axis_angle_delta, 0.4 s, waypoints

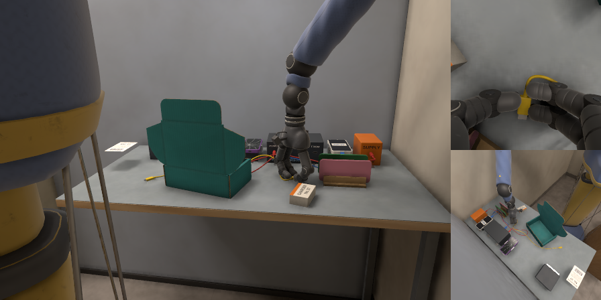R 292 -742 4, -1 1 -100, 99 13 0, 7, tips 0 -17 159, 15 10 160, -15 14 160. Base. Camera -478 -249 400, 90 -31 -31, -34 -94 -5

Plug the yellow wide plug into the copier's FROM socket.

position: 0.0 -0.1 1.6; rotation: 0.00 0.98 0.19 0.1; gripper: 0.0; thumb: 0.0 0.9 -0.5; index: 0.0 -0.7 -0.4; middle: 0.0 -0.8 -0.4
base: 0.0 0.0 0.0
